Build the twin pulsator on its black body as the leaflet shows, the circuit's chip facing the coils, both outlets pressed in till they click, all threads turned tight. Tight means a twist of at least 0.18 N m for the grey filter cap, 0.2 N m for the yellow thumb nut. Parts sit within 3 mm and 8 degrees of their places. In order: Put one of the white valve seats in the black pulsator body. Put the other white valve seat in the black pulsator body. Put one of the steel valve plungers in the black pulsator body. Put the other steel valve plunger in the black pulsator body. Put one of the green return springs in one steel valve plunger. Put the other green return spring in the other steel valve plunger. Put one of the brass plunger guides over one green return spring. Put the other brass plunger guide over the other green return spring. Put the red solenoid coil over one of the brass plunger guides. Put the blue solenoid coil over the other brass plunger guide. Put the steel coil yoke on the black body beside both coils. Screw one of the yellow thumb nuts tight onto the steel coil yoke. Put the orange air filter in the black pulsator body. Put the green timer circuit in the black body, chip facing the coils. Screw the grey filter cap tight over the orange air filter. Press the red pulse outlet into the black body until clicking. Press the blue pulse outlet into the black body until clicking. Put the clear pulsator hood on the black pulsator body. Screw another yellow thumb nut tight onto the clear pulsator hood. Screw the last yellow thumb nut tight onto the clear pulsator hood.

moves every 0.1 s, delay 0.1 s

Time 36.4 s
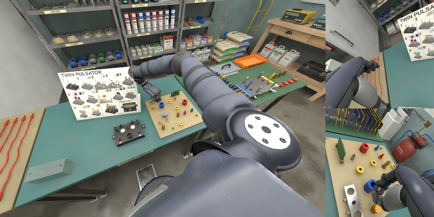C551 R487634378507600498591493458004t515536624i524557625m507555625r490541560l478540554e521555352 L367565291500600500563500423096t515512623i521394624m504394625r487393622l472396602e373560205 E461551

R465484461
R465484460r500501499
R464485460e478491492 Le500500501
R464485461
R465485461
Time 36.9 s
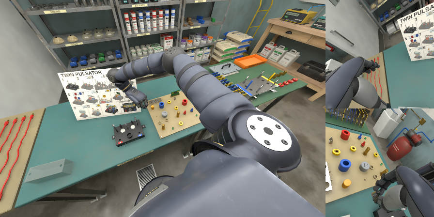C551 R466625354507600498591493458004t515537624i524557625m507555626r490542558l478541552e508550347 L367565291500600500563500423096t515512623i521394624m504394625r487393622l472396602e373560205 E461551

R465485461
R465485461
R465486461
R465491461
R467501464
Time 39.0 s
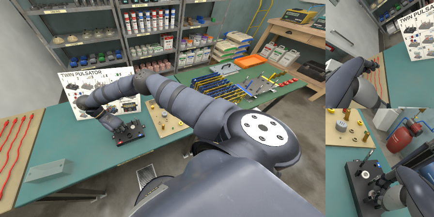C551 R441640326504600501591497458004t515537624i524557625m507555626r490542558l478541552e485563331 L367565291500600500563500423096t515512623i521394624m504394625r487393622l472396602e373560205 E461551

R500502500
hold
hold
Rt501503499i500498499m500498499
Rt500501500i500500501m500499500
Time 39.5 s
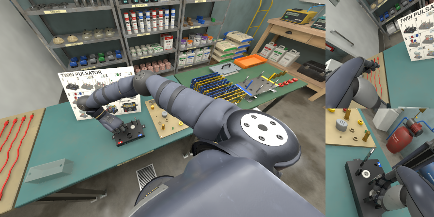C551 R441641326504600501591497458004t515537624i524557625m507555625r490542558l478541552e485563331 L367565291500600500563500423096t515512623i521394624m504394625r487393622l472396602e373560205 E461551

Rt500498500i500502500m500502500
Rt500497500i500503500m500503500
Rt500496500i500504499m500505500
Rt500496500i500504500
Rt500498500i500502500m500505500r500499502l500499502
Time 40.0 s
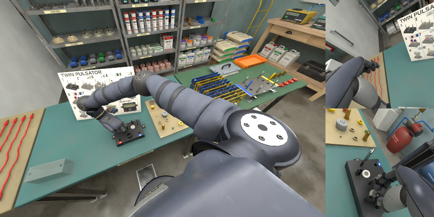C551 R441641326504600501591497458013t515532625i524562625m507559626r490542558l478541552e485563331 L367565291500600500563500423096t515512623i521394624m504394625r487393622l472396602e373560205 E461551

Rm500503500r500499505l501498503
R500493500r500499504l501498503e500493501
R500480500r500500504l501498503e503483504
R500465501
R501454500l500500502
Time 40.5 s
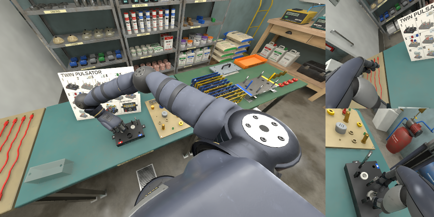C551 R441633326504600501591497458016t515532625i524562626m507562626r490541563l479538557e486557333 L367565291500600500563500423096t515512623i521394624m504394625r487393622l472396602e373560205 E461551

R507458507r499500502
R517473521500499500500l500500501
R526490533499499500500l500500502
R531502540499499499500r500499501
R533508542499499499500
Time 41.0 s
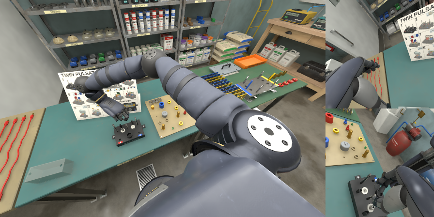C551 R450621338504600501591497459016t515532625i524562626m507562626r490541565l479538559e497549341 L367565291500600500563500423096t515512623i521394624m504394625r487393622l472396602e373560205 E461551

R534509542
R535508541500499499500
R535508539
R537508538500499500500
R538508537499499500500
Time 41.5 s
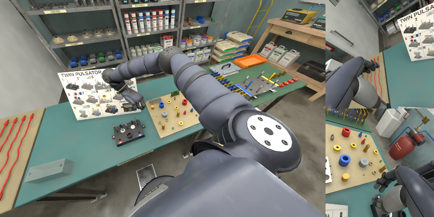C551 R469626360504600500592496461016t515532625i524562626m507562626r490540566l479539559e512550349 L367565291500600500563500423096t515512623i521394624m504394625r487393622l472396602e373560205 E461551

R540508535499499499500e526499508
R542509533500499499500e526497507
R543508531e529499507
R544508529500499499500
R546508527
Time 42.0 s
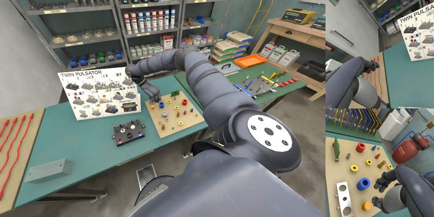C551 R492630378505600499593495462016t515532625i524562626m507562626r490540566l479539559e526550353 L367565291500600500563500423096t515512623i521394624m504394625r487393622l472396602e373560205 E461551

R547508526500499499500
R547508525500498499500
R547508525
R543509523499499500500
R535512518
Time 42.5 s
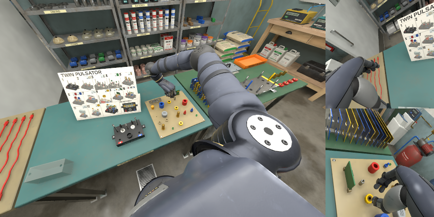C551 R516635392506600498593494465016t515532625i524562626m507562626r490540566l479539559e541552354 L367565291500600500563500423096t515512623i521394624m504394625r487393622l472396602e373560205 E461551

R523511512
R510505505
R502500501
hold
hold
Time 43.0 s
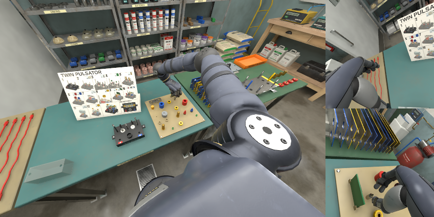C551 R523638395506600497593493465016t515532625i524562626m507562626r490540566l479539559e543554354 L367565291500600500563500423096t515512623i521394624m504394625r487393622l472396602e373560205 E461551

R499508500t500499500m500501500
R499516501
R500520501500500499500
R500517500
R500511499
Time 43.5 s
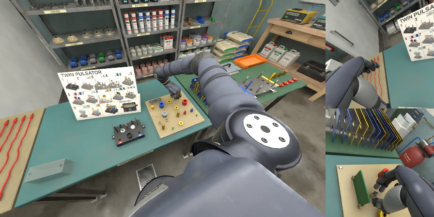C551 R522645395507600498593493465017t515531625i524562626m507563626r490540566l479539559e540558354 L367565291500600500563500423096t515512623i521394624m504394625r487393622l472396602e373560205 E461551

hold
hold
hold
Rt500505500i499495500m500495500
Rt500506500i499494500m500494500
Rt500506500i500494500m500494500
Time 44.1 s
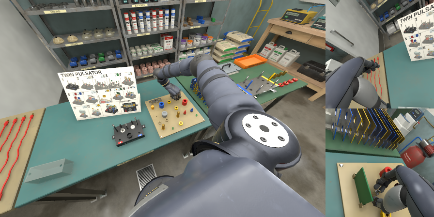C551 R522646395507600498593493465010t515534625i524559626m507559626r490540566l479539559e540559354 L367565291500600500563500423096t515512623i521394624m504394625r487393622l472396602e373560205 E461551

Rt500506500i500494500m500494500
Rt500500499i500499500m500494500
Rt500502499i499498499m500498499
Rt501507498i499496498m499498498r500500499l500501499
Rt501509498r500500497l501501498
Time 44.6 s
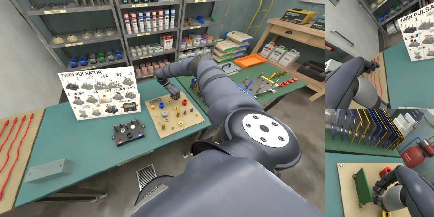C551 R522646395507600498593493465006t515535625i524556626m507555626r490540566l478539559e540559354 L367565291500600500563500423096t515512623i521394624m504394625r487393622l472396602e373560205 E461551

R500498500l501500497
R498486499t500507498i499496499m500498499r500500497l501500497
R494474495i499495499r500500497
R482473483e502478501
R469478470r500501498l500501498
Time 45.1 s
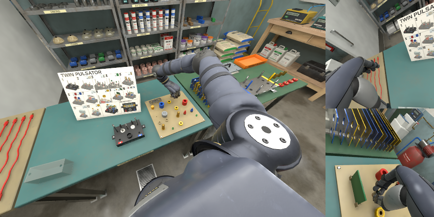C551 R519638392507600498593493465004t514537625i524556626m506555625r490540561l479539556e541553354 L367565291500600500563500423096t515512623i521394624m504394625r487393622l472396602e372560205 E461551

R461481464t501507498i499495498m500497499
R459482464t501508498r500501498
R460483464i499495498r500501498l500501499
R461483464t502509497l500501499
R461482464r500501498l500501499
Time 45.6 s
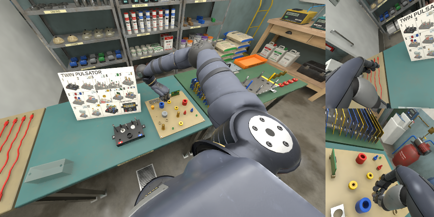C551 R498628372507600498593493465004t514537625i525556626m506555625r490542559l478541553e534548354 L367565291500600500563500423096t515512623i521394624m504394625r487393622l472396602e373560205 E461551

R461482464
R460483464e473491495
R460483464
R460483464
R461483464
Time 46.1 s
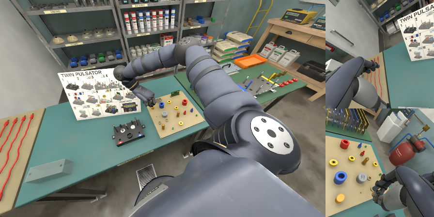C551 R477619353507600498593493465003t515537624i525556626m506555625r490542558l478541553e519544351 L367565291500600500563500423096t515512623i521394624m504394625r487393622l472396602e373560205 E461551

R461483464e466488487
R461485464e463484483
R463498466t502507498i498494498e463497483
R467515470e467510484
R479535481
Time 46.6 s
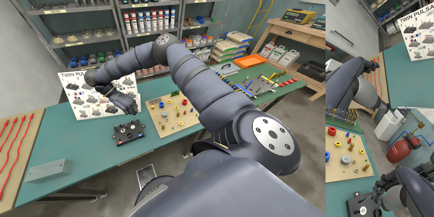C551 R457616335507600498593492465003t515537624i524556626m506555625r490542558l478541553e500542343 L367565291500600500564500423096t515512623i521394624m504394625r487393622l472396602e373560206 E461551

R492548493e487535495
R499550499e493535497 Le500501500
R501542501
R500524500
hold
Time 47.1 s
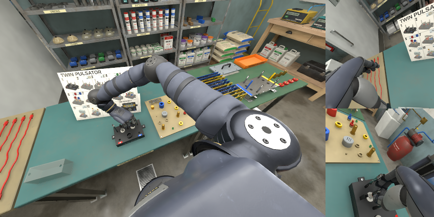C551 R455637332507600497593492465003t515537624i524556626m506555625r490542558l478541553e495556340 L367564291500600500563500423096t515512623i521394624m504394625r487393622l472396602e373560205 E461551

hold
hold
R501500501
hold
hold
